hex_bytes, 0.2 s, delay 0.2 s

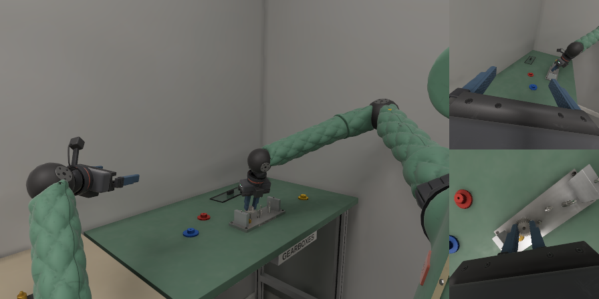R 96 436 1135, -13 94 33, 93 0 36, 23. L -296 218 816, 32 16 93, 93 12 -34, 110. Base. Camera 502, 0 18 98, 100 1 0

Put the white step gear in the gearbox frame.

7E18018467F07F77DBFFA800800800800800800000800800800
